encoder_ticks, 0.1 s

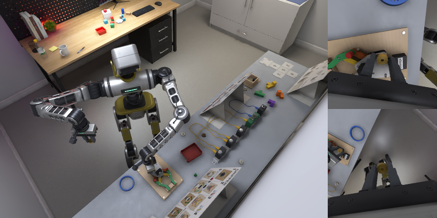R joints 122 60 -96 112 -67 104 69, 371 -259 347, 0 0 -100, -27 -96 0, 25. L joints 83 9 -106 72 89 -72 -18, 478 9 52, 0 -1 -100, -99 -13 0, 33. Torso joints 438. Base. Camera 1029 25 1303, -62 11 -78, 24 97 -5
3438,2733,952,3318,1287,3232,2832,25,2993,2149,845,2872,3056,1232,1847,33,438,0,0,2048

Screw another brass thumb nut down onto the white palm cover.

3439,2732,952,3317,1288,3233,2832,0,2989,2149,853,2871,3052,1224,2169,33,438,0,0,2048
